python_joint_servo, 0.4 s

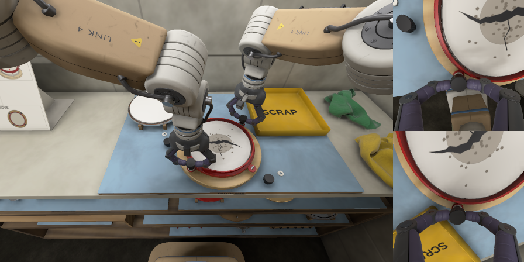R joints 110 -4 -134 49 -65 42 92, 519 -158 67, 0 0 -100, 59 81 0, 21, tips 0 -21 130, 0 17 130. L joints 120 -10 -115 94 -58 25 -81, 344 16 68, 0 -1 -100, -11 -99 1, 22, tips 0 20 129, 0 -18 130. Torso joints 419. Base. Head 0 49. Camera 108 0 485, 66 0 -75, 0 -100 0
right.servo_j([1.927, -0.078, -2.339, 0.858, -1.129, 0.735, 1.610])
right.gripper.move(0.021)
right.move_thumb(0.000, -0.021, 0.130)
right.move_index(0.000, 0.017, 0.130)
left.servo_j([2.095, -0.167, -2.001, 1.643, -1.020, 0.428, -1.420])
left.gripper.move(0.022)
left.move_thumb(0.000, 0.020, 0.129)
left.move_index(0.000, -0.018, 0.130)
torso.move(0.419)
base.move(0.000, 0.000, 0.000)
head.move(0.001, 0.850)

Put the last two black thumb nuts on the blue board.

right.servo_j([1.933, -0.081, -2.361, 0.861, -1.107, 0.755, 0.652])
right.gripper.move(0.006)
right.move_thumb(0.000, -0.014, 0.126)
right.move_index(0.000, 0.007, 0.125)
left.servo_j([1.993, -0.143, -1.870, 1.602, -1.205, 0.358, -0.523])
left.gripper.move(0.007)
left.move_thumb(0.000, 0.012, 0.126)
left.move_index(0.000, -0.006, 0.125)
head.move(0.003, 0.851)
